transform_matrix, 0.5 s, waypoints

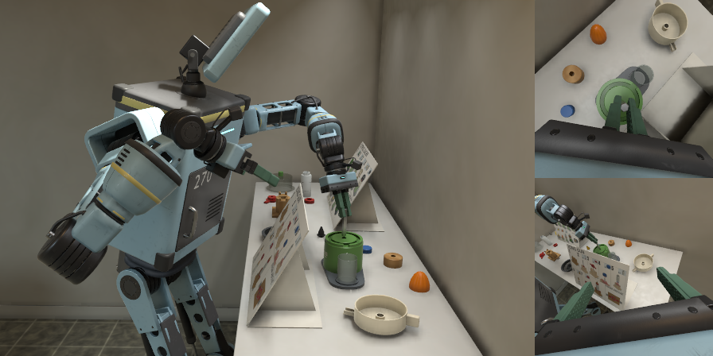R 346 -252 424, 43 71 -56, 86 -52 0, 110. L 428 237 190, 33 -26 -91, -61 -80 1, 11. Base. Camera 787 -1248 714, -37 89 -26, 92 39 1
right matrix: 0.290 0.855 0.429 0.346 0.482 -0.518 0.707 -0.252 0.827 0.002 -0.562 0.424; gripper: 0.110
left matrix: 0.726 -0.606 0.326 0.428 -0.549 -0.795 -0.257 0.237 0.415 0.007 -0.910 0.190; gripper: 0.011
base: 0.000 0.000 0.000

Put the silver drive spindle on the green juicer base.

right matrix: 0.290 0.855 0.429 0.346 0.482 -0.518 0.707 -0.253 0.827 0.002 -0.562 0.424
left matrix: 0.721 -0.613 0.324 0.429 -0.555 -0.790 -0.260 0.238 0.415 0.007 -0.910 0.183; gripper: 0.000
